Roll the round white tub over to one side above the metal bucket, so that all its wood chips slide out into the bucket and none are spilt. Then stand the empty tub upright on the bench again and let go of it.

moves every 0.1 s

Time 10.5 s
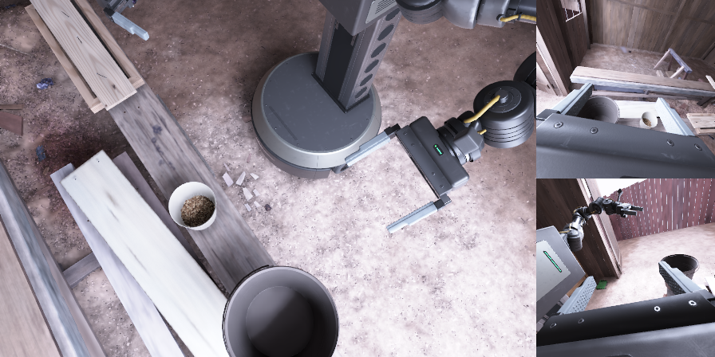C572 R448664389582513445444505418110e406680485 L536648292417536457456504589110e650624349

hold
L497502498
L493506495501500501500
L484516489502499502500
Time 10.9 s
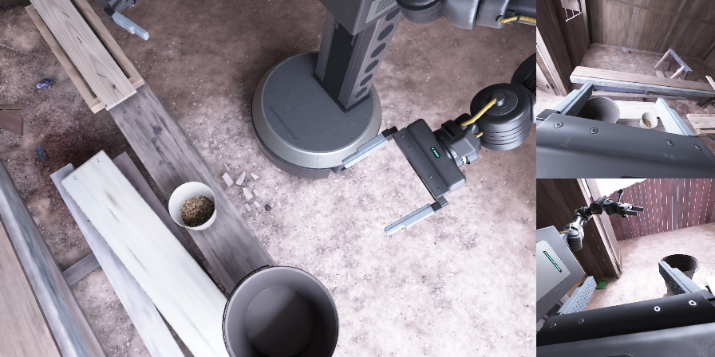C572 R448664389582513445444505418110e406680485 L534650291417535457455503589110e649625348

L474527484503499503500
L466537482503498503500
L462544484504498503500
L462548489504497501500
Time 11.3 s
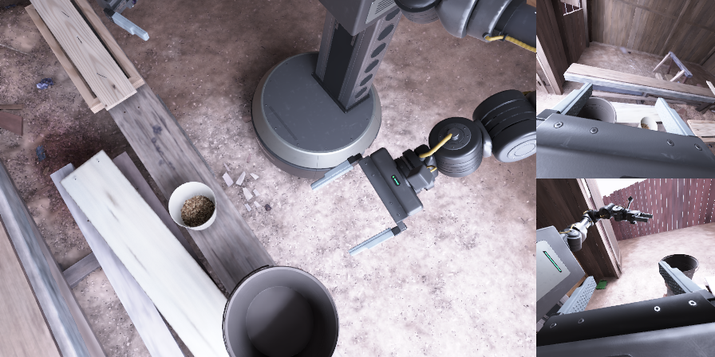C572 R448664389582513445444505418110e406680485 L522664284416534457453498588110e642633333

L462551495504497500500
L462553500504497499500
L463553504504497499500
L464554508504498498500
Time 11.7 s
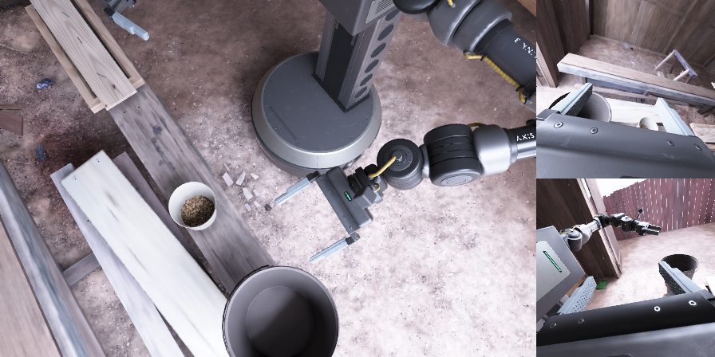C572 R448664389582513445444505418110e406680485 L509681284418537456451494587110e629646319

L464554511503498497500
L465552513503498497500
L465553515503498496500
L465552517503498496500
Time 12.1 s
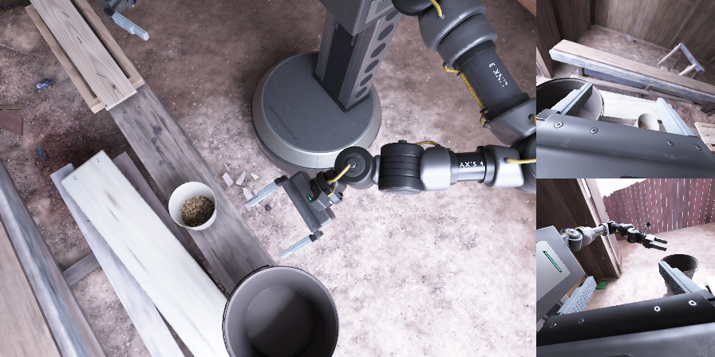C572 R448664389582513445444505418110e406680485 L494703289421543456448492585110e615663310

L465552519502499495500
L465552520502499495500
L465552522502500494500e457543496
L466550522502500494500e457541500
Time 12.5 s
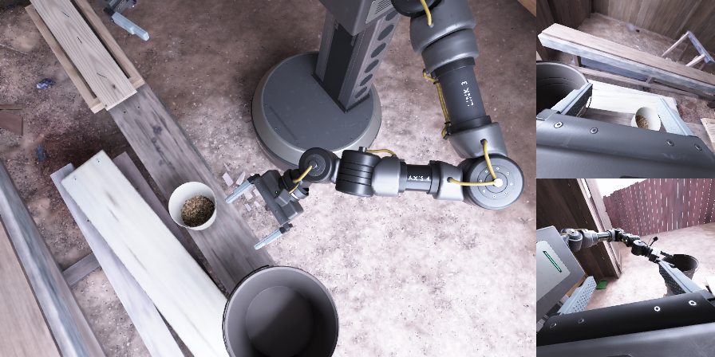C572 R448664389582513445444505418110e406680485 L483720295424548456447493584110e599680307

L466550524502500494485e457540503
L466549525501500494500
L466549526501500494470
L466548527501500493500
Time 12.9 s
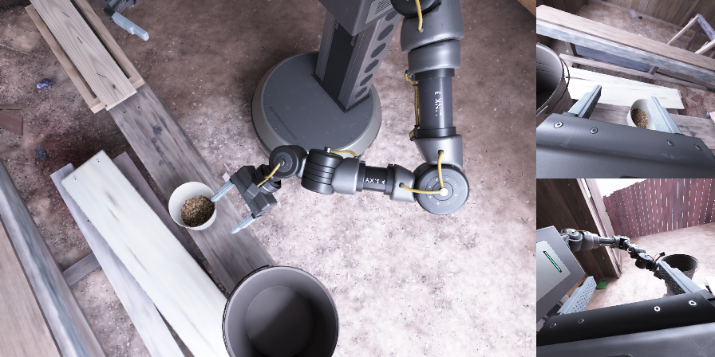C572 R448664389582513445444505418110e406681485 L468741306429556457446496584080e583695309

L466548529501500493484
L465546530500501493500
L466545531500502493485
L467544533500502493500
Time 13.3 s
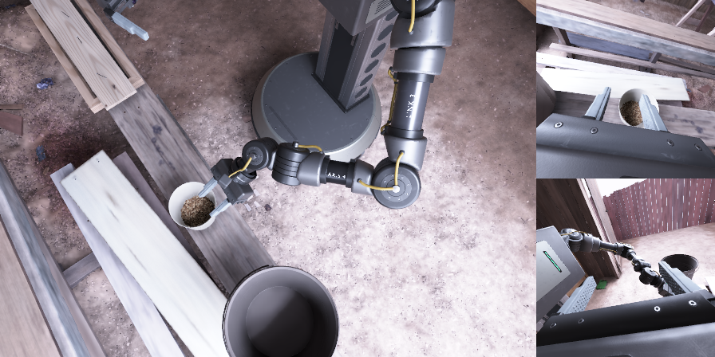C572 R448664389582513445444505418110e406681485 L455759317434562459448501585051e567708316

L468543535499502493485
L468542538499502493500
L469540541498503493500
L472537542498503493500
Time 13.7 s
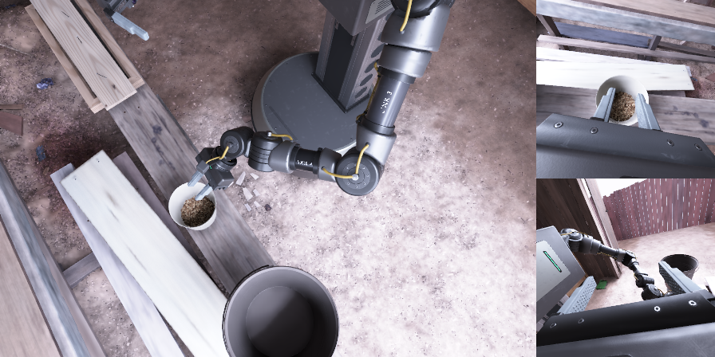C572 R448664389582513445444505418110e406681485 L445772329438567459450506586036e550716326

L476533541498503493500
L482526534499503495500
L488518524499502496500
L494509513
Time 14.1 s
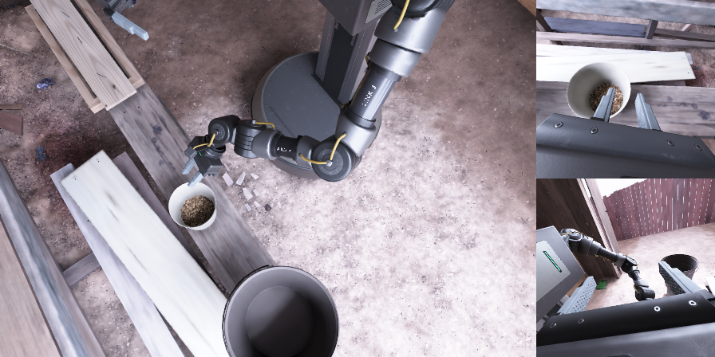C572 R448664389582513445444505418110e406680485 L437783343442571460454512588036e538720335

hold
hold
L500500500
hold
L500502500500500500497
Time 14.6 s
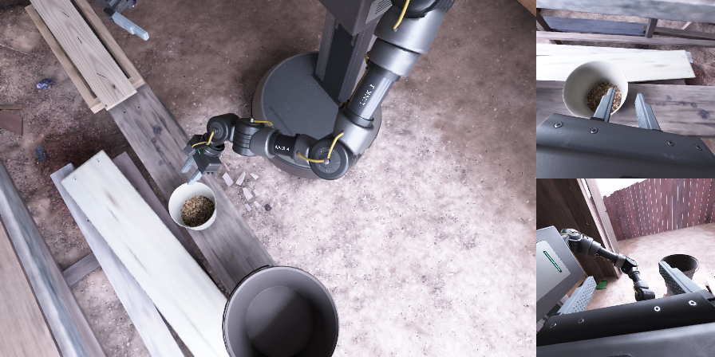C572 R448664389582513445444505418110e406681485 L436784344442571460454512588036e536721336

L498506498
L494514496
L488526492500500500497
L483535489
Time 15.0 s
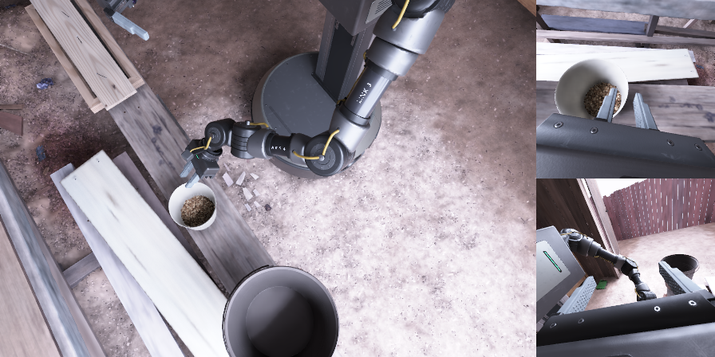C572 R448664389582513445444505418110e406681485 L434789342442571460454512588030e534721338

L483536488500500500497
L485532490
L490524493500500500497
L493516496
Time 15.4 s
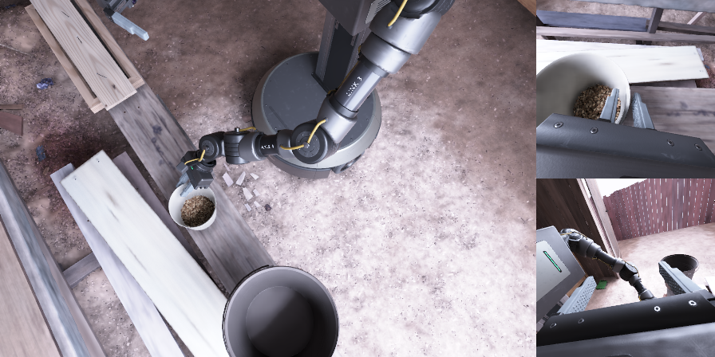C572 R448664389582513445444505418110e406681485 L428802338442571460454512588024e527723347

L497508498500500500497
hold
L500500500500500500497
hold
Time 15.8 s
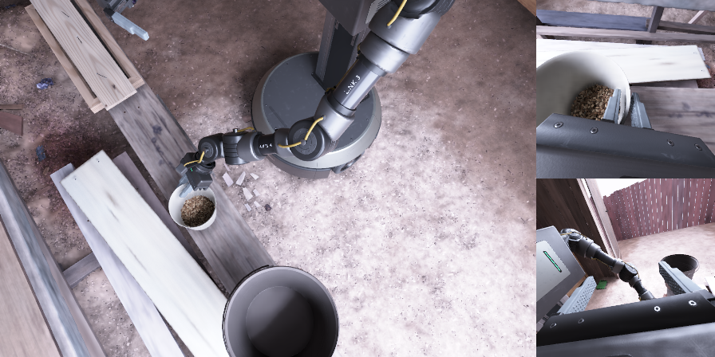C572 R448664389582513445444505418110e406681485 L428803338442571460454512588018e525723349

L500499500500500500497
hold
L500500500500500500497
L500500500
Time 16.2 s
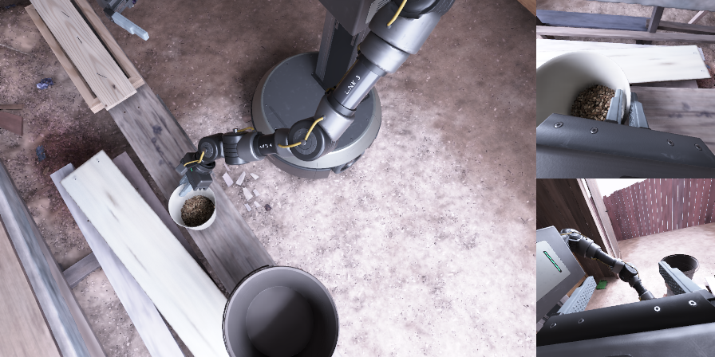C572 R448664389582513445444505418110e406681485 L428803338442571460454512588012e525723348

L500500500500500500497
hold
L500500500500500500497
hold
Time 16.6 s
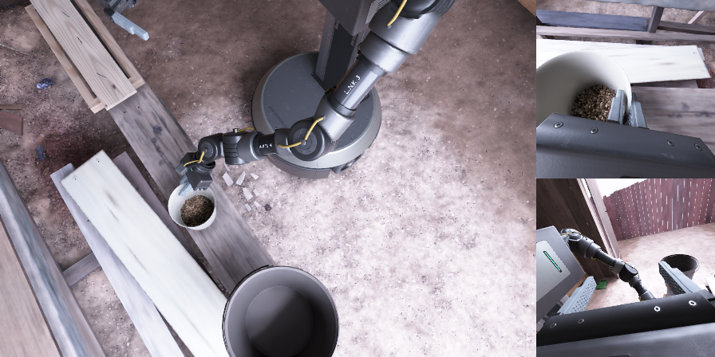C572 R448664389582513445444505418110e406681485 L428803338442571460454512588009e525723349

hold
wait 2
L501493500
L501485500
L500472499
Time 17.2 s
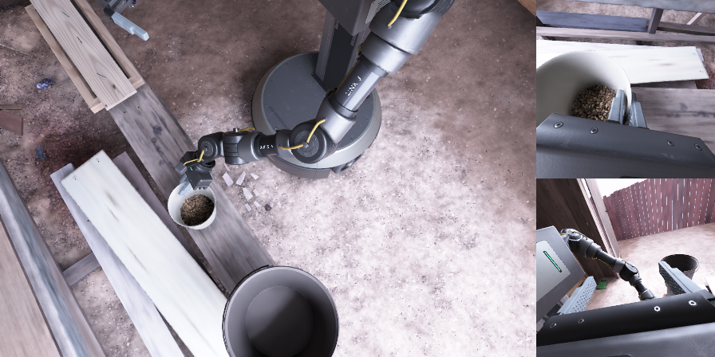C572 R448664389582512445444505418110e406681485 L428800338442571460454512588008e526723347

L499464500
L500466500
L500475500
L500487500
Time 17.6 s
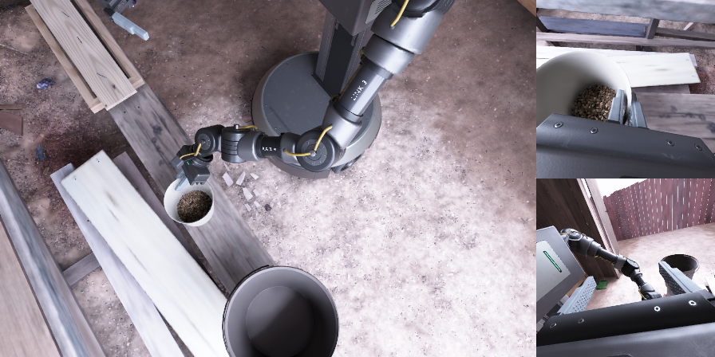C572 R448664389582512445444505417110e406681485 L428789338442571460454512588008e529720340

hold
hold
hold
L500495500
L500489500
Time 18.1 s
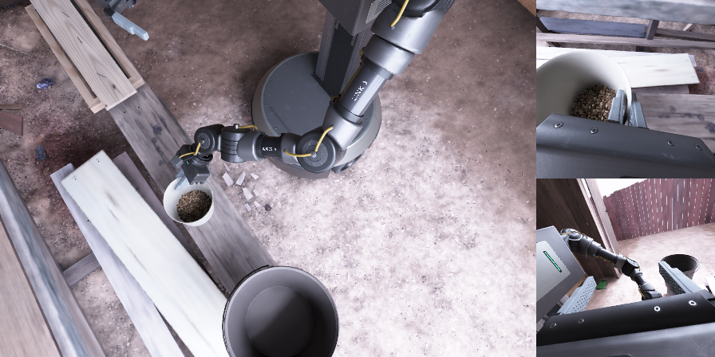C572 R448664389582512445444505418110e406681485 L428787338442571460454512588008e529719340

L501478499
L502470497
L504460494e511494486
L505456491e513495486
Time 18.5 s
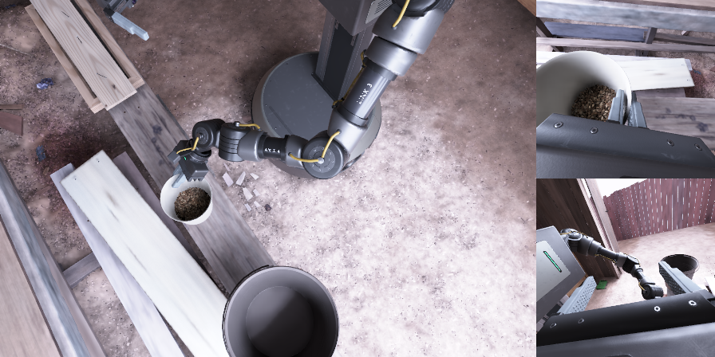C572 R448664389582512445444505417110e406681485 L429776336442571460454512588008e531717336

L508455488e514496487
L510455485e514496488
L512457481e515498489
L513458479
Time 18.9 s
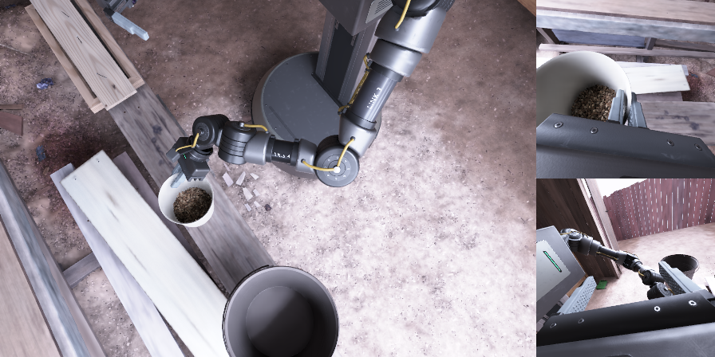C572 R448664389582512445444505417110e406680485 L432761332442571460454512588008e537716331

L515461476
L517463474
L519466472500500501500
L520466469501499502500
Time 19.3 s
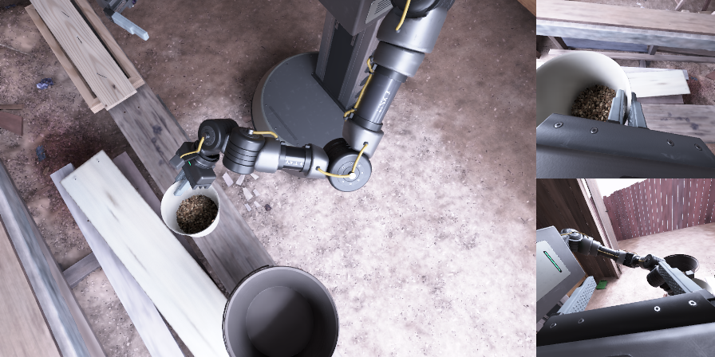C572 R448664389582512445444505417110e406681485 L439746321441571460454512588008e541716329

L521467467504498505500
L522466464507496509500
L524466460510495513500e532495485
L526466459511494516500
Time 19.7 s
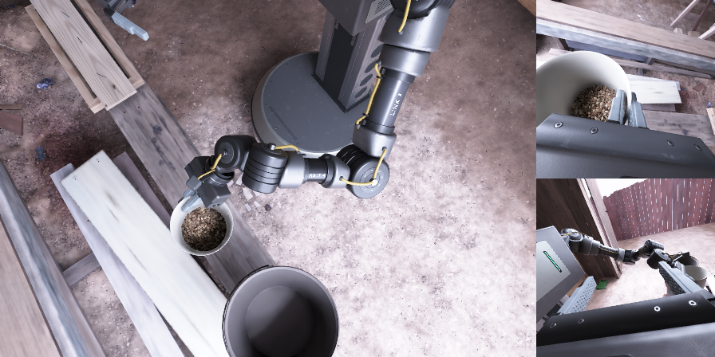C572 R448664389582512445444505417110e406681485 L448733307435567464449497586008e549715324

L528468457512493517500
L529469456512493517500
L529472455512493517500
L530475454512493517500e540498495
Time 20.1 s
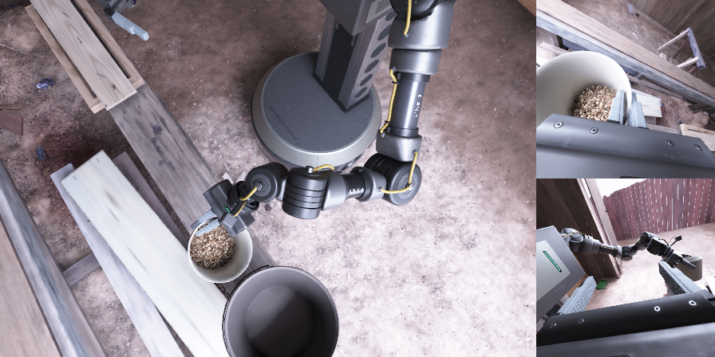C572 R448664389582513445444505418110e406680485 L458722291424556467445472579008e565712319

L531478454513493517500
L533480453513493517500
L534481452512493517500
L534484452512493517500
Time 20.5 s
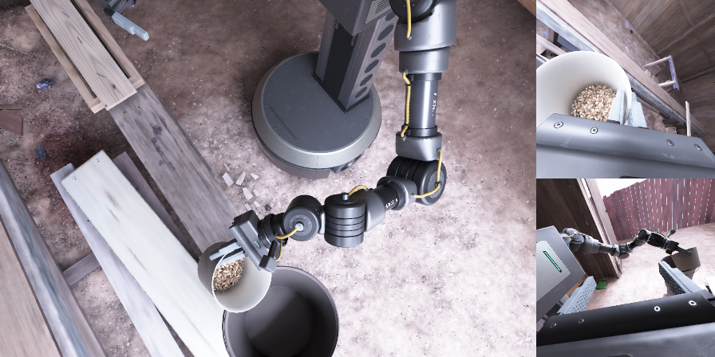C572 R448664389582513445444505418110e406680485 L470715273416544469448448567008e579711318

L535486451512493518500e524501504
L536489452512492518500e519502504
L535492453512492517500e514502504
L534493455512493517500e510500502
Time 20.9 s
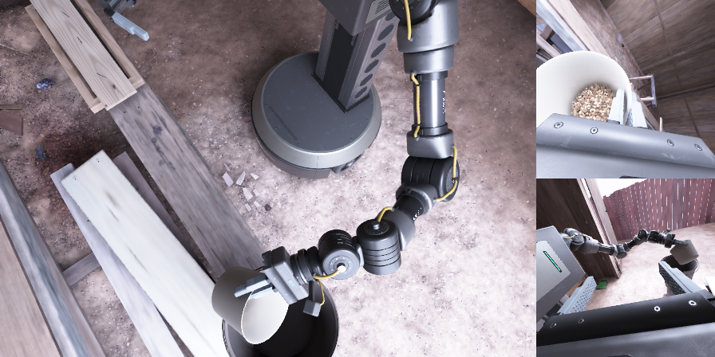C572 R448664389582513445444505418110e406680485 L484711255410529467456427552008e587711319

L532495459512493517500e506502502
L531497464513493517500e504504503
L528499470513493517500
L525499475513493517500
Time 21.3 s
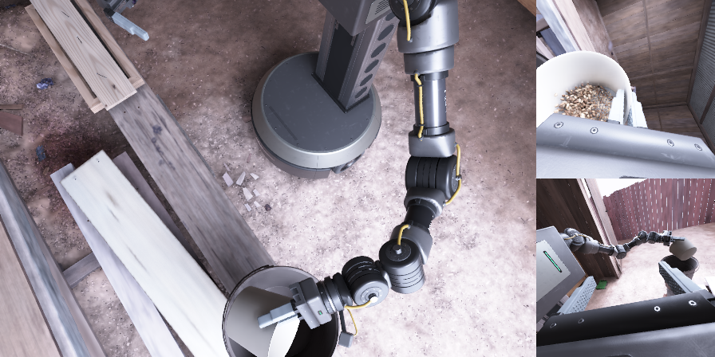C572 R448664389582513445444505418110e406681485 L495710242408515463471411536008e589712320

L522501482513492517500
L520502487512492517500
L517504492512493517500
L516503493512493518500
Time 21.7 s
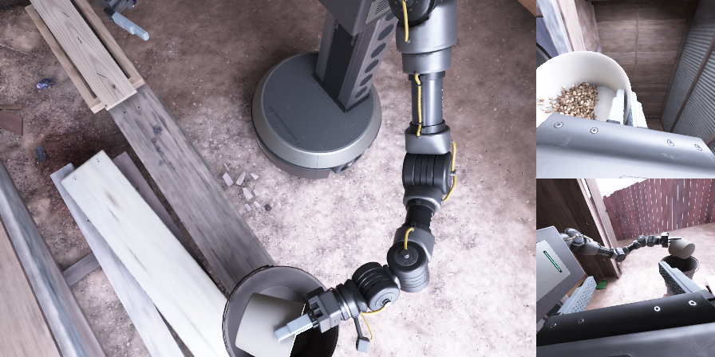C572 R448664389582513445444505418110e406681485 L502711237410503457486403521008e588717324

L516505495513493518500
L516505495513493517500
L515506496513493517500
L515506496512493517500
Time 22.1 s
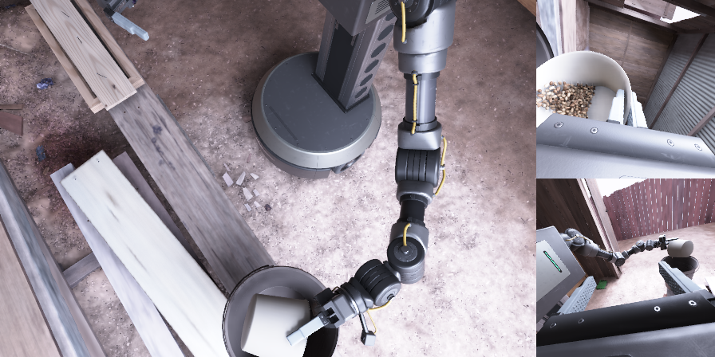C572 R448664389582513445444505418110e406681485 L507713235415492448508400504008e586724331

L515508497512493517500
L515508497512493517500
L514509498513493518500e480518521
L513509498513493518500e478517521
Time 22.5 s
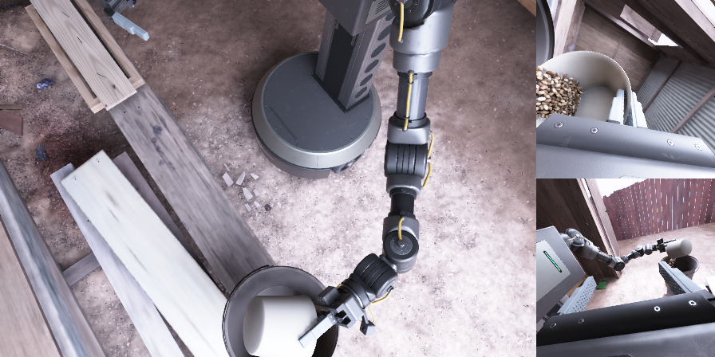C572 R448664389582513445444505418110e406681485 L513716234423483439529405489008e581731338

L511510499512493517500e479515520
L509509499511494514500
L507507500508495511500
L505504500505497507500
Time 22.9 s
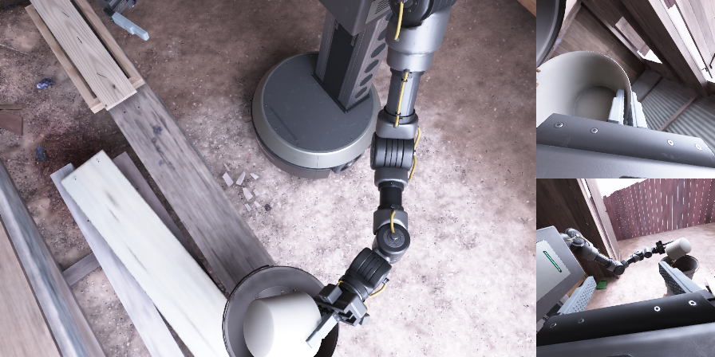C572 R448664389582513445444505417110e406680485 L517719234432478430549415479008e575735344

L502503500502498504500
hold
L500500500
hold
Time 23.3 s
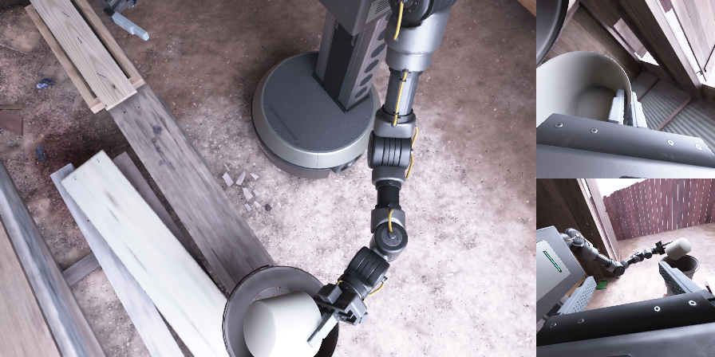C572 R448664389582513445444505418110e406681485 L517720234433477429551417479008e573736345

hold
hold
hold
hold
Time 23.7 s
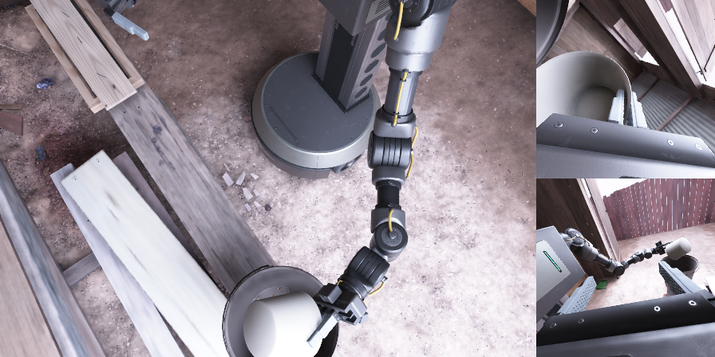C572 R448664389582513445444505418110e406681485 L517720234433477429551417479008e573736345

hold
L499498500499501499500
L498497500498502496500
L495494501495503492500
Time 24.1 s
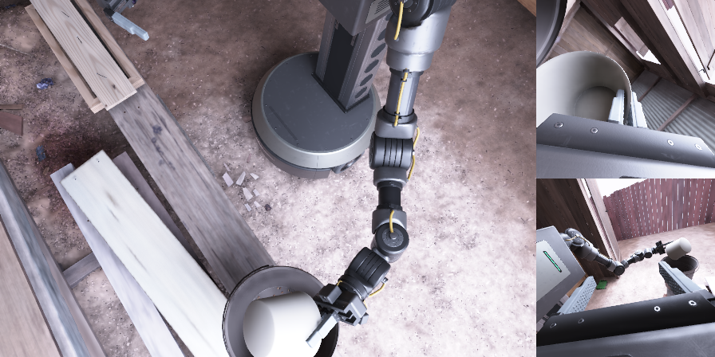C572 R448664389582513445444505418110e406681485 L517719234432478430548415479008e574736345

L493492501492504488500
L489490502489506486500
L487490503487507484500
L483490507487507483500
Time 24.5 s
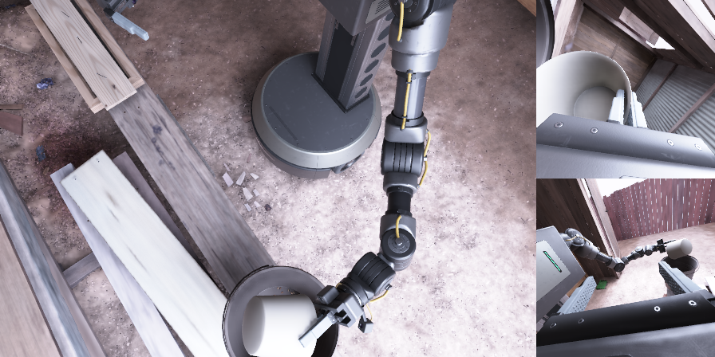C572 R448664389582513445444505418110e406681485 L512716235423482439530405490008e579732339

L480490512487507483500
L475491519487507483500
L471493525487507483500e505496496
L466495532488507483500e502500500
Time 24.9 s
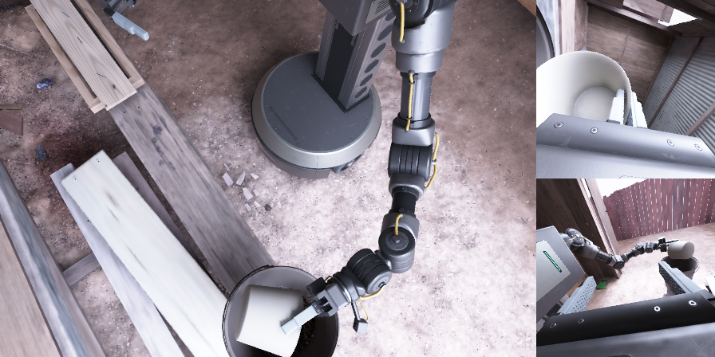C572 R448664389582513445444505418110e406680485 L505713240416490447511401502008e583729336

L463497537488507482500e500502502
L460501542487507483500e499503504
L459503544487507483500e497504504
L458507546487508483500e494504504
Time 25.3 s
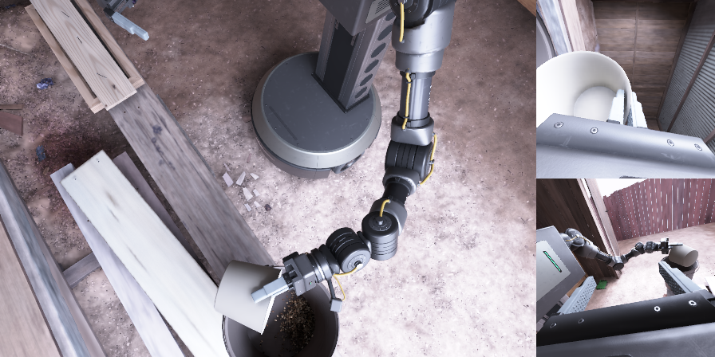C572 R448664389582513445444505417110e406680485 L488714257410503456487403521008e583730338

L459509545488507483500
L459512545488507483500
L460514545488507483500
L462517545487508483500
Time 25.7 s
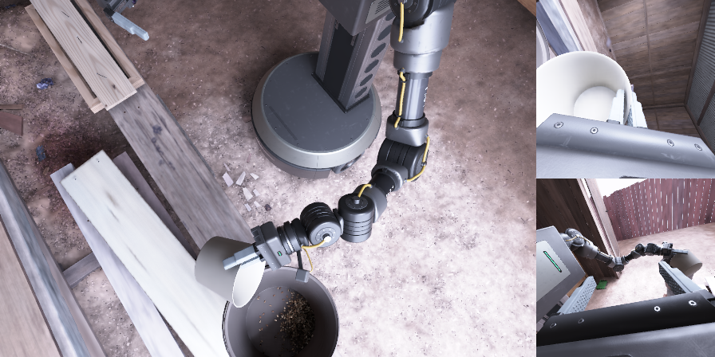C572 R448664389582513445444505417110e406681485 L473718274409517462468413537008e580731339

L463520545487508483500e484504505
L465523545487507483500
L466525544488507483500
L468528543488507483500
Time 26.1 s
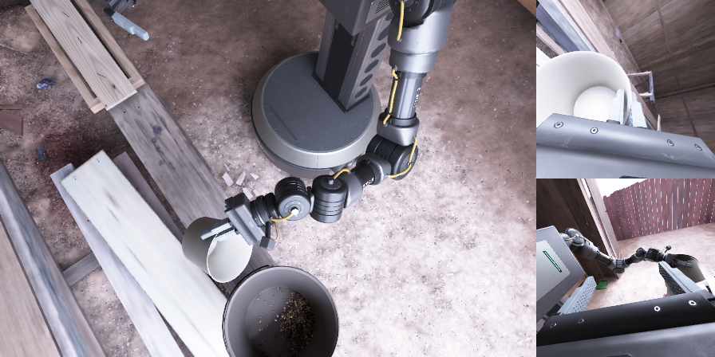C572 R448664389582513445444505417110e406680485 L460727290411531467455429554008e573733341

L469529542488507483500
L469533542487507483500e477507512
L471534540487507483500e476507513
L472538540487507483500e476507514
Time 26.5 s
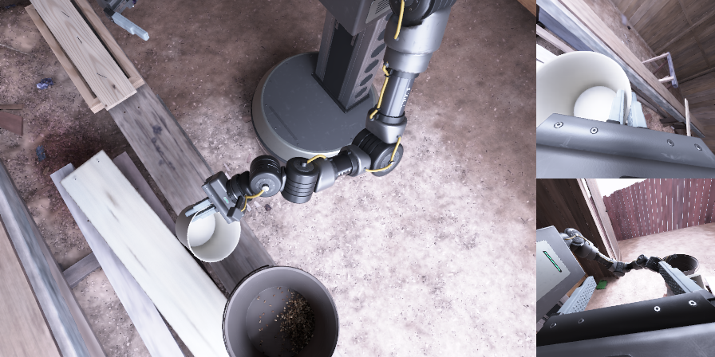C572 R448664389582513445444505418110e406680485 L448739306417545468447451569008e565735344

L474539539488507483500e477505512
L475542537488507483500e478503511
L476543536488507483500
L478547534487507482500
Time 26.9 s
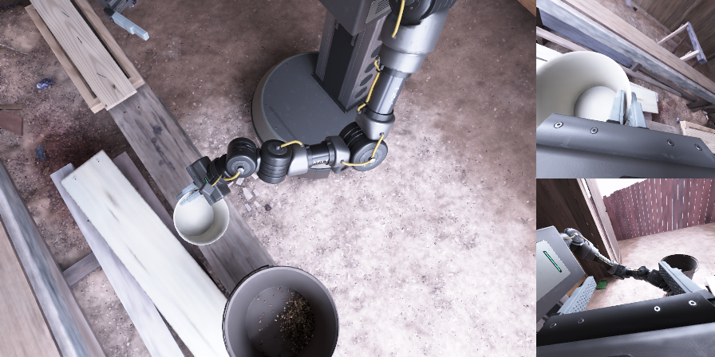C572 R448664389582513445444505418110e406680485 L439755319425558467445474580008e557736348

L480548532487507483500
L482550530487507483500
L484551528488507483500
L486551524489506485500e469496511
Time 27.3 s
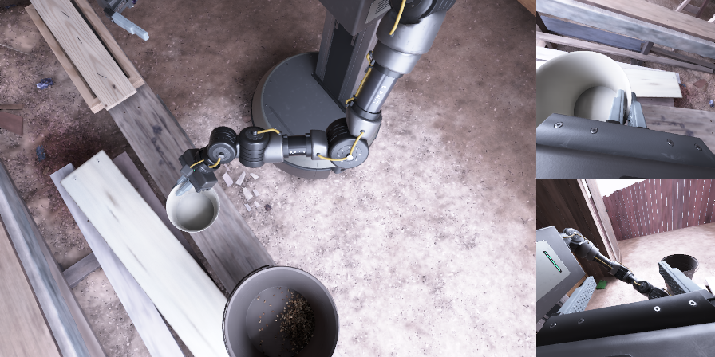C572 R448664389582513445444505418110e406680485 L433772329435566464449497586008e547734350

L488551521491505487500
L491549517494503491500
L493544512496502495500
L496538509
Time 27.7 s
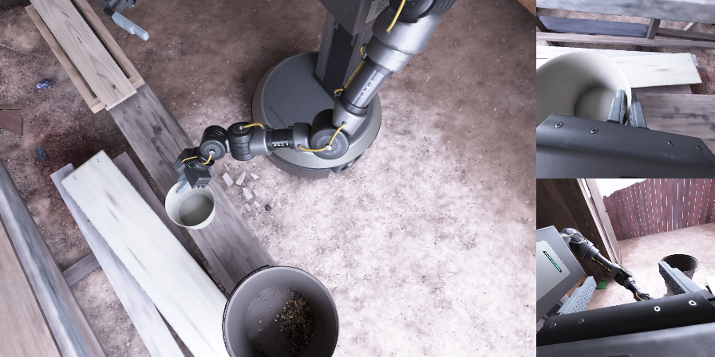C572 R448664389582513445444505418110e406680485 L429792336442571460454512588008e537734355

L497532506
L499525504
L499520502
L500514501
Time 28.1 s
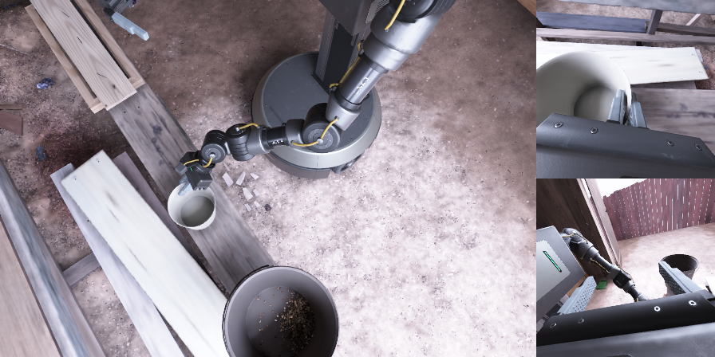C572 R448664389582513445444505418110e406680485 L428802337442571460454512588008e532734360

L500509500
L501504500
L500501500
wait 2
L500500500500500500528
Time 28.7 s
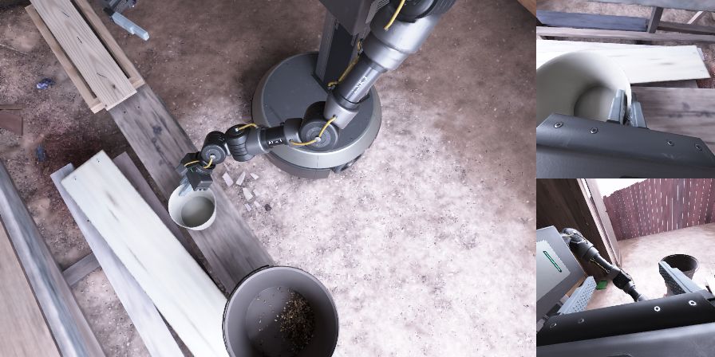C572 R448664389582513445444505418110e406680485 L428803337442571460454512588008e531733361

hold
hold
hold
hold
